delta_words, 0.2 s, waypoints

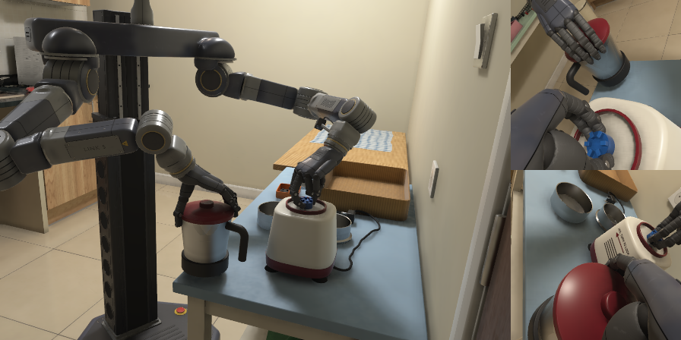R -100 373 848, 0 100 0, 82 0 58, 96, tips 15 -10 122, 22 120 114, 4 117 118, -12 116 117, -28 113 96. L 143 351 921, 0 100 0, 87 0 49, 22, tips 18 -29 123, 23 -67 125, 7 -66 124, -10 -43 56, -22 -42 51. Base. Camera 516, 1 29 96, 100 -5 0

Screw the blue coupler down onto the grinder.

R up 1 tipaway 0t499539501i498479507m501481503r503491503l500501499 L left 2 up 1 near 1 cw 14 close 15t499471488i498512496m500514494r500501501l501501501 B500500500
